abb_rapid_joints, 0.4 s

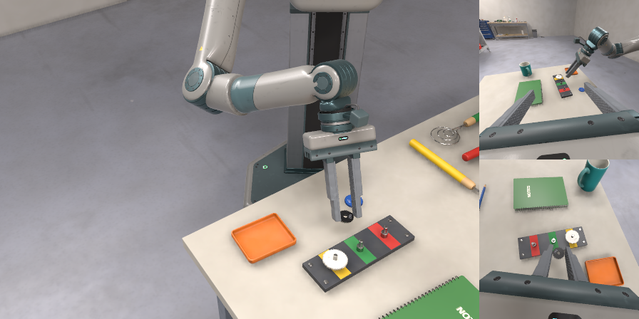R joints 54 12 -52 95 -149 94 40, 720 -4 83, 48 13 -87, 27 -96 0, 31. L joints 43 50 -20 87 111 -76 135, 677 307 239, 29 -86 -41, -91 -38 14, 128. Torso joints 696. Camera 1427 -126 846, -74 -9 -66, -7 100 -4
T_ROB_R: MoveAbsJ [53.7,11.9,-52.4,95.3,-148.7,94.4,40.4], vmax, fine, tool0;
T_ROB_R: g_MoveTo 30.8;
T_ROB_L: MoveAbsJ [42.6,50.0,-19.6,86.9,111.1,-76.3,134.8], vmax, fine, tool0;
T_ROB_L: g_MoveTo 128.0;
Set_torso [696.5];

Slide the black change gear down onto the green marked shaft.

T_ROB_R: MoveAbsJ [61.0,8.5,-63.1,88.2,-149.9,97.0,65.3], vmax, fine, tool0;
T_ROB_R: g_MoveTo 0.3;
